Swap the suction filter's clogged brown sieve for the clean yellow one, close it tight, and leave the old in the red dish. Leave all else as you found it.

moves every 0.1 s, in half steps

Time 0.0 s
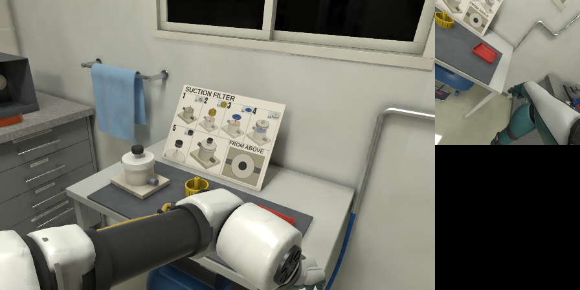C525 R527606338500600500565500576096t515488623i521606624m504606625r487607622l472604602e445537278

R494496499
hold
Ri501500500r500489501l500498501
Ri502500500m501500500r500458494l502476507
Rm502500500r502436467l506446496
Rm502500500r503448447l507438468
Ri501500500r502476454l504461454
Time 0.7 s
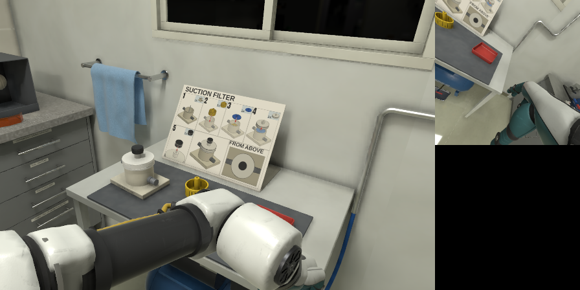C525 R527606338500600500565500576096t515488623i523606624m506606625r489543592l477551599e445537278

Rr501496475l502487462
Rr500500493l500501484
Rl501500495
R494490499r500500498e500494500
R494476499l501500498e501470504
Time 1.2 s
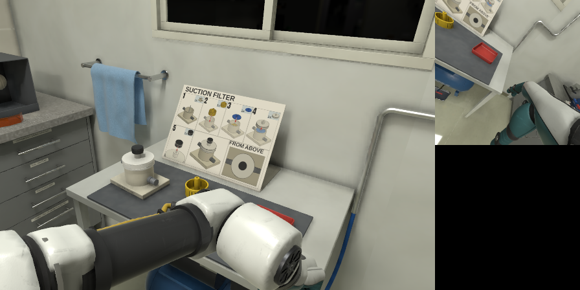C525 R527605338500600500565500576096t515488623i524605624m506606625r490540567l479539561e445537278

R494458499e501444506
R494444499l500500499e501434506
R492442499e499438504
R492448499e501440506
R494456499e503440508
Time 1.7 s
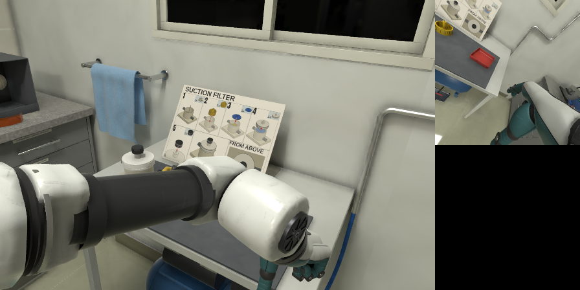C525 R527594338500600500565500576096t515488623i524605624m506606625r490540566l479539560e445522280

R494458501e503442508
R494458501e503444508
R494460499e503444508
R494472499e504448513
Re505470509
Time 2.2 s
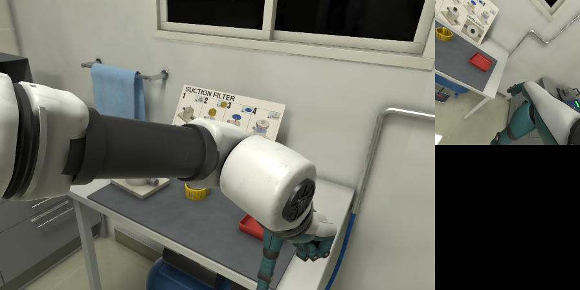C525 R527585338500600500565500576096t515488623i524605624m506606625r490540566l479539560e446508282

hold
hold
hold
hold
hold
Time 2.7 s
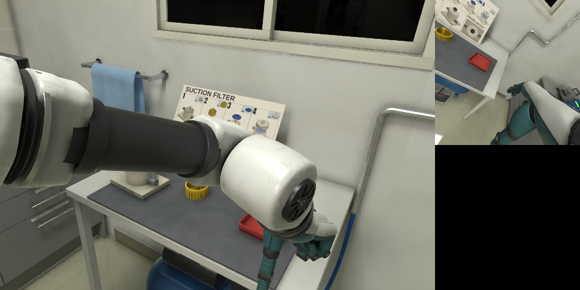C525 R527585338500600500565500576096t515488623i524605624m506606625r490540566l479539560e446507283

B500499507
B499496520
B498492534
B498489547
B498487558
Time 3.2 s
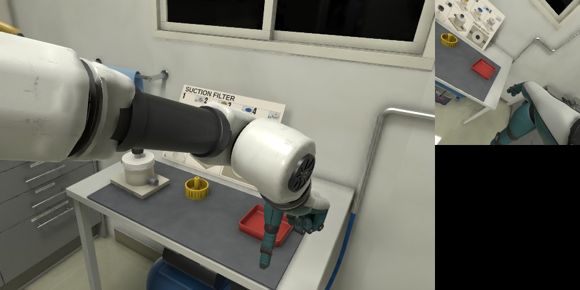C525 R529585353500600500557500582096t515488623i524605624m506606625r490540566l479539560e454507291

B498486566
B498485570
B498484572
B498485570
B498486565
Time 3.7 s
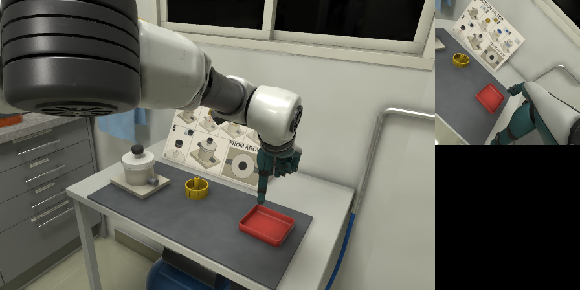C525 R528585397500600500534500594096t515488623i524605624m506606625r490540566l479539560e471506317

B499488556
B499490545
B499493531
B499497516
hold
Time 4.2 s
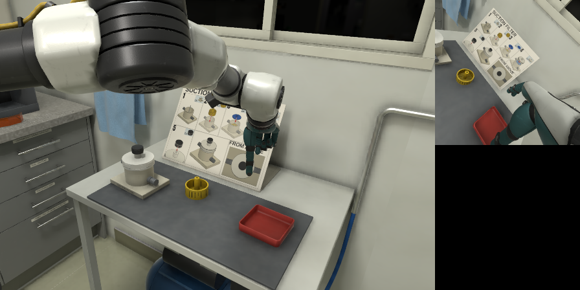C525 R523585421500600500520500598096t515488623i524605624m506606625r490540566l479539560e478506334

hold
hold
hold
hold
hold
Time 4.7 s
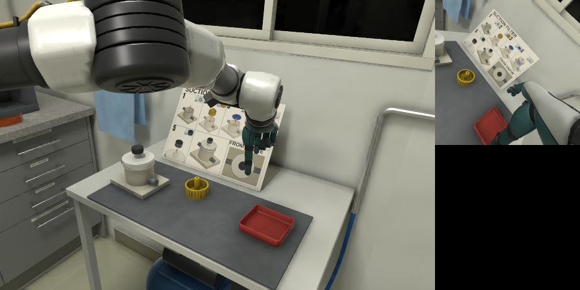C525 R522585421500600500520500598096t515488623i524605624m506606625r490540566l479539560e478507334

hold
hold
R490494497t500501500i500499500m500499500
R476490501498498502500t500512501i500485501m500488500
R455484506495496503500i500485501
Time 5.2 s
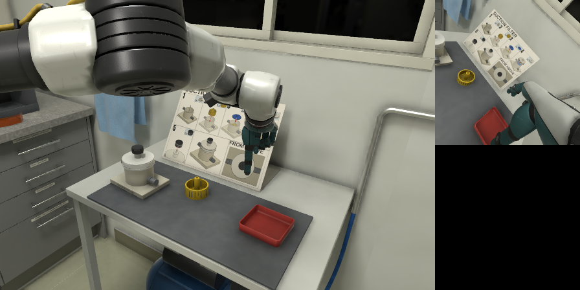C525 R521585421499600500520501598096t515490624i524601625m506604625r490540566l479539560e478507333

R429470514493492505500t500514501i500487500m500488500
R411456518493492505500t500511500i500489500m500488500
R400442520492492499500t500512500i500488500m500488500
R400432520495494495500t500513500i500488500m500488500
R404422519497498490500t500511500i500495500m500489500
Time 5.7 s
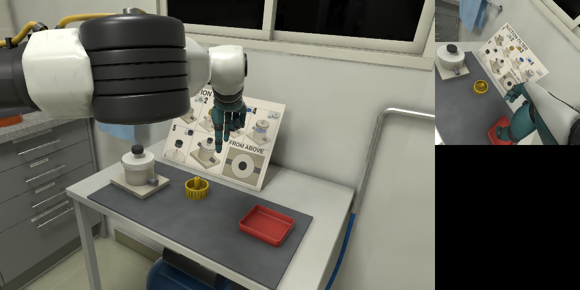C525 R501574425499600494514506599055t515511624i524579625m506583625r490540566l479539560e479513327

R413414518502502484500t500503500i500496500m500495500
R423410516509504481500t500502500m500495500
R434414513511506481500m500499500
R448428511512506486500t501511498i500495499m500494498r500501498l500500498
R465446507510504489500t500503500i500498500m500498500r500501500l501500500
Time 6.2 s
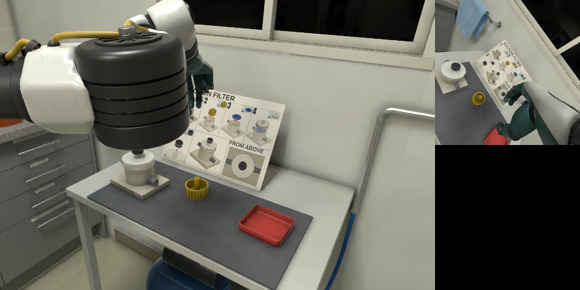C525 R484554429514599500518498598042t515518624i524575625m506575625r490540566l479539559e479516325

R481472503t501511498i500494499m500494498r500501498l500500498
R492488503t499496501i500502501m500502501r500500501l500500501
R497498504500500500500
hold
Ri500502500
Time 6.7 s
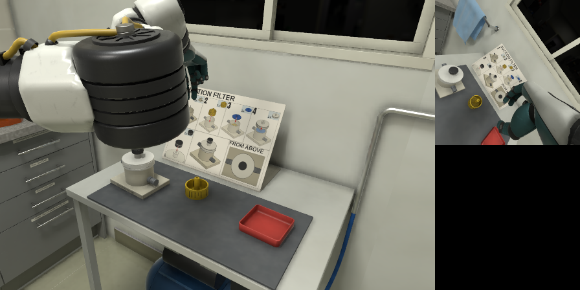C525 R482550430516599502518495598041t515519624i524574626m506575625r490540566l478539559e479516325

R496496501
hold
hold
hold
R499498504
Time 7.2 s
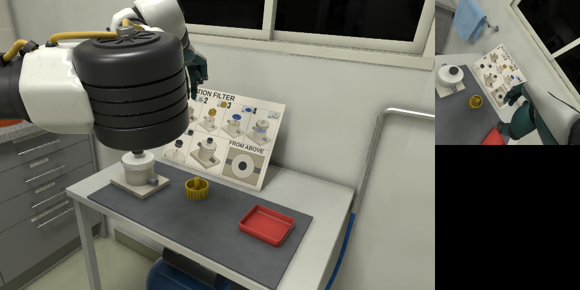C525 R482550429516599502518495598042t515518625i524575626m506575625r490540566l478539560e479516325

R501500504
R505502505502500500500
R509502507504500499500
R513506510506500499500
R515508510
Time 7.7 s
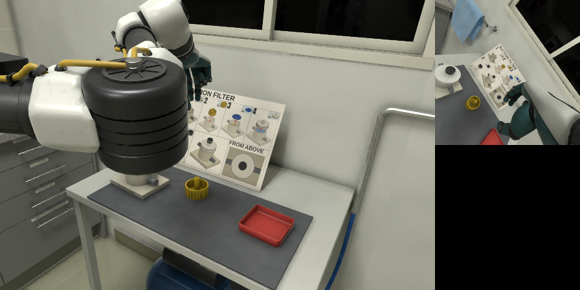C525 R485552431516599505518492598042t515518625i524575626m506575625r490540566l478539560e479523326

R514512514506500501500e498556512
R516516514506502499500e494562517
R514522518506502501500e495578520
R514524518506500501500e487574524
R511528522504500501500e486582530
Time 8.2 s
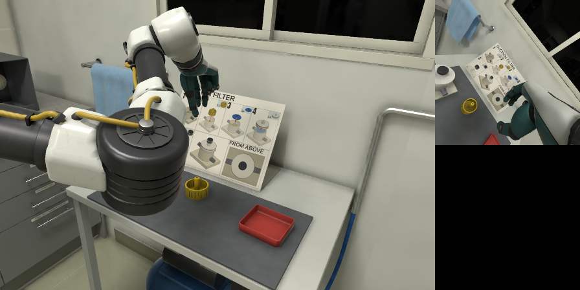C525 R489557434515598510519488597042t515518625i524575626m506575625r490540566l478539560e478539330

R507536523504500501500
R502538527504500501500
R496544530502500502500
R489546533502498502500
R481548536499498504500
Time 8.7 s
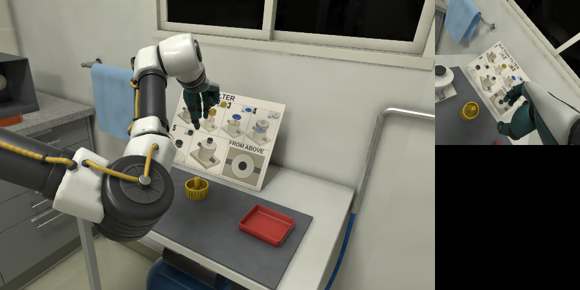C525 R489568441513598512518486597042t515518625i524575626m506575625r490540566l478539560e470560341

R472550539497496504500
R464550541497496504500
R456548542497494504500
R448546543495492505500
R439542544495492505500
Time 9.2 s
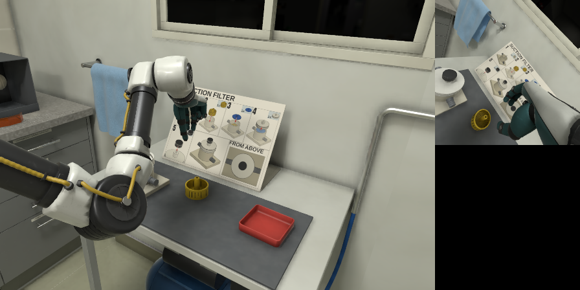C525 R480580451508599510515489598042t515518625i524575626m506575625r490540566l478539560e455577357

R431538545495490505500
R427532542495488503500
R426528540494488503500
R424522538494488503500
R424516536494488503500
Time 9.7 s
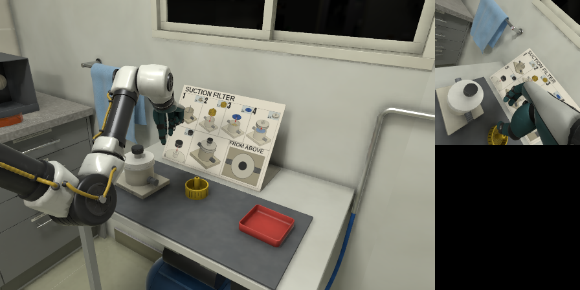C525 R463589461503600505506495600042t515518625i524575626m506575625r490540566l478539560e437584372

R427512532495488503500
R432508527495488503500
R438504522495488503500
R445502519496490501500
R453500516498492502500
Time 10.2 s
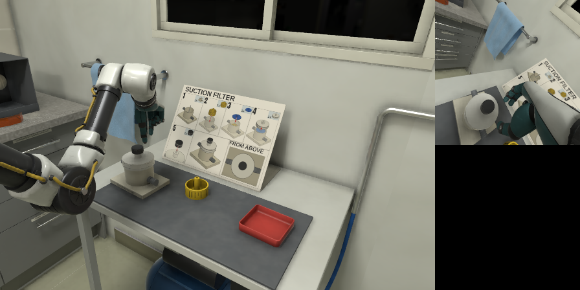C525 R446592469500600501495499600042t515518625i524575626m506575625r490540566l478539560e424585382

R462498511498494502500
R473498506498496500500
R483496504
R492496501500498500500
hold
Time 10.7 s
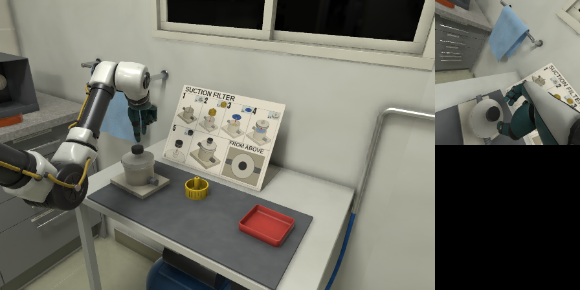C525 R442592470500600500492500600042t515518625i524575626m506575625r490540566l478539560e419585385

hold
hold
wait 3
R494492497
hold
hold
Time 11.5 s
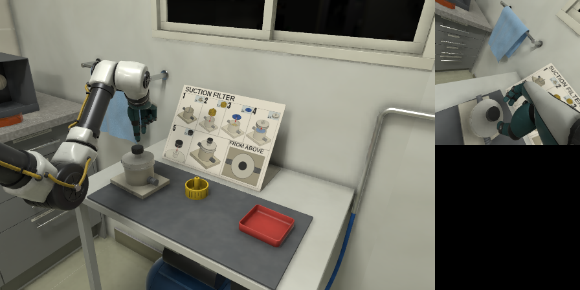C525 R441592470500600500492500600042t515518625i524575626m506575625r490540566l478539560e419585385

hold
R494496497500542500500
R494498497500582500500
R490498497500606500500
R490498497500610498500
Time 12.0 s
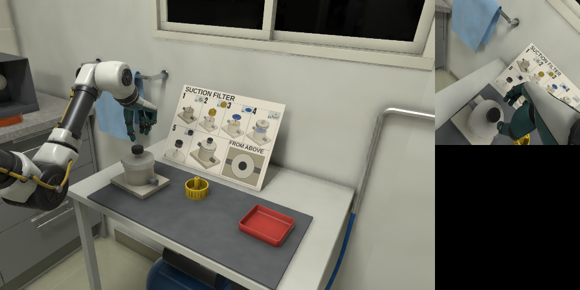C525 R441592470499600500535501594042t515518625i524575626m506575625r490540566l478539560e407586386

R490496497500610498500
R492498497498610498500
R494498497498608498500
R494498499498608498500
R494496499500608498500
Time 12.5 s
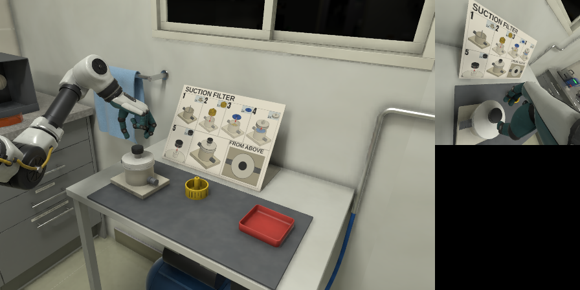C525 R440592470499600500598501519042t515518625i524575626m506575625r490540566l478539560e394580395

R494496497500604498500
R495500495500574498500
R495506495498540500500
R495516495500524500500
R494524497500524500500
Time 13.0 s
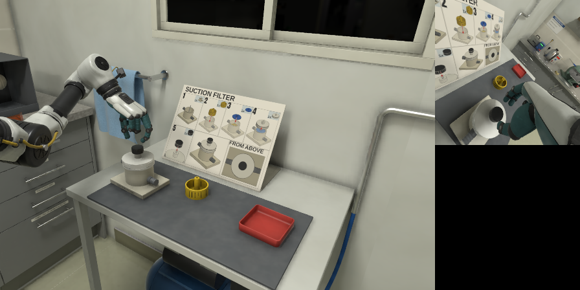C525 R439594469500600500596500473042t515518625i524575626m506575625r490540566l478539560e394571402

R496534499500528500500
R496538499500528500500
R498532498500522500500
R498520498500514500500
R498508498500508500500
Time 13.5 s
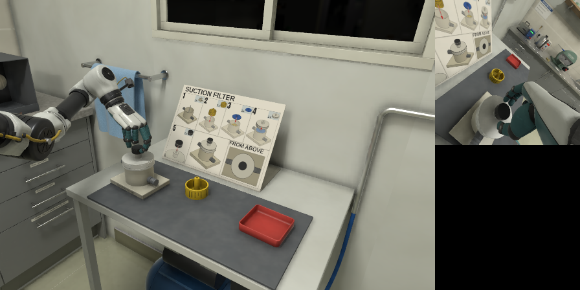C525 R439602469500600500589500454042t515518625i524575626m506575625r490540566l478539560e396568404

hold
hold
hold
R498498500500498500500t500506500i500494500m500495500
hold
R500500500500496500500t500506500i500494500m500495500
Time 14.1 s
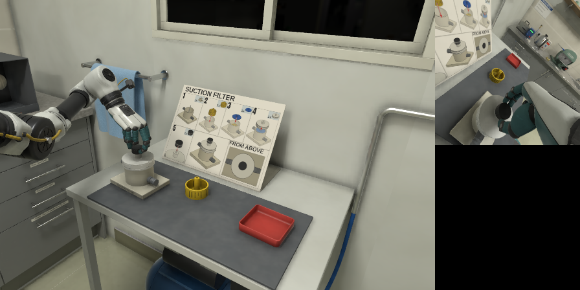C525 R439603469500600500589500454034t515522625i524571626m506572625r490540566l478539560e396567404

R500500500500496500500t500505500i500494500m500495500
R498498500500492500500t501500500i500499500m500495500
R498498500500480500500m500495500
R498498500502446500500t501506499i500496499m500499499
R496498497502410500500t500513497i499492498m500497498r500500498l501501498
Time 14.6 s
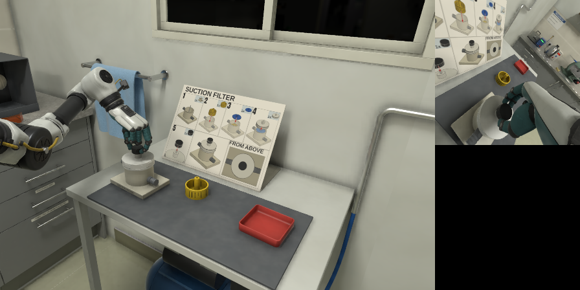C525 R439603470499600500597501477029t515524625i524569626m506568625r490540566l478539560e395572401

R496496497502388500500t501518495i499490497m500494497r500500497
R496496497500380498500t501518495m500493497l501501497
R498496498500378498500i499490498r500500497
R499496496500378498500m500493498r500500497l500500498
R498494498502378500500l500500498
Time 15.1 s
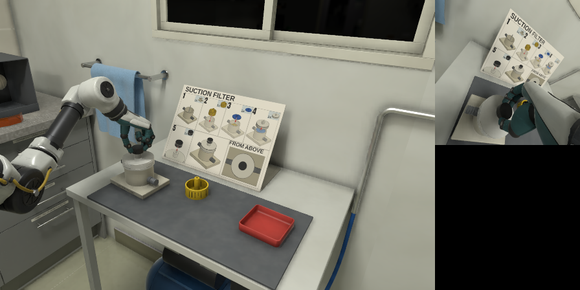C525 R439604469500600500570500571027t515526624i524568626m506568625r490540561l479540556e395588386

R498496498500378500500r500500497l500500498
R498496498500378500500
R498496498500378500500r500501497l500501498
R496496497500378502500
R496496497500378502500
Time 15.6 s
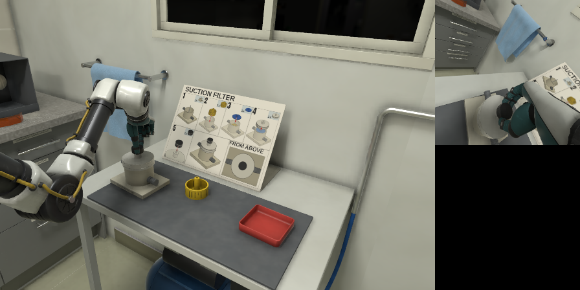C525 R439604470501600500475500597027t515526624i524568626m506568625r490541558l478541553e417589380

R498496498498378502500t501516496i498490497r500501498l500501498
R498496498498378502500
R498496498500388502500
R499494496500398502500r499501499
R499494496500418500500
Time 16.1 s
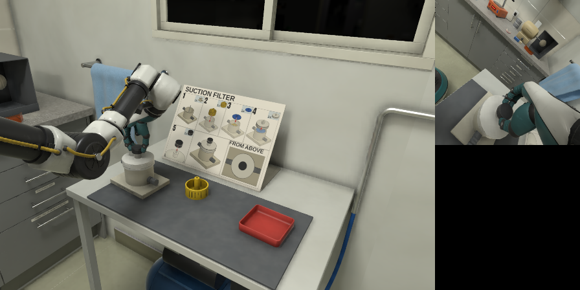C525 R439604470500600500407500536027t514526624i524568625m506567625r490542556l478542551e428572393

R499494496500450500500
hold
hold
hold
Rt501511498i499494499m500495499
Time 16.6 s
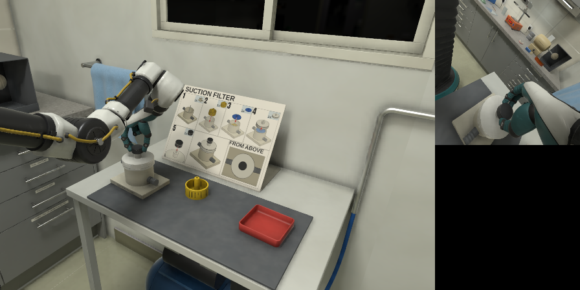C525 R439604470500600500402500522027t514526624i524568625m505568625r490542556l478542551e428565398

R498496498500504500500t501502500i500498500m500499500
R498496498500508500500t500498500i500502500m500501500
R497496495500518498500t500496500i500503500m500503500
R497496495500546498500t501495500i500505500m500505500r500500501l500500501
R498496498500576500500t501495500i500505500m501506500r500500503l501498503
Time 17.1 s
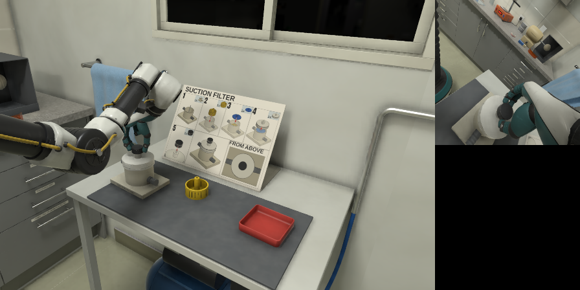C525 R439603469500600500407500536034t514522624i524571626m505571626r490542556l478542551e428570395

R498498498500598500500t501497500i500503500m501504500r500499504l500499503
R496498497500612500500m501501500r500498507l501498505
R492498499500620500500r500500504
R494496499502622500500r500500504l500500503
R494496499502622500500r500500502l500500502
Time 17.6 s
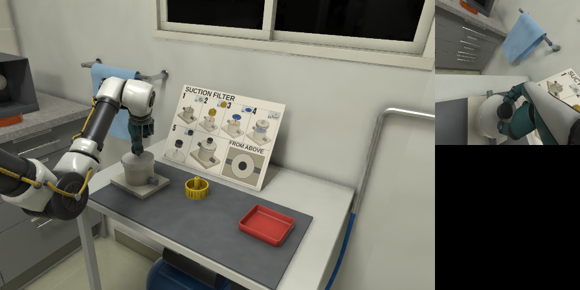C525 R439603469499600500484500599040t515519624i524574626m507574626r490541563l478540557e420588380

R496496499500622500500r500500502
R496498499498624498500r500500502l501499502
R496498499498622498500r500500501
R496498499498624498500r500499501
R496496499498624498500
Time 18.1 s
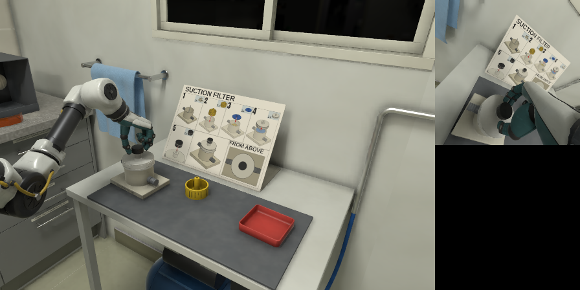C525 R439604469499600501577501563040t515519624i524574626m507574626r490541566l479539559e397589384

R496496501496622497500
R496496501496622497500
R496494501498620498500
R496494499498614498500
R498494500498598500500
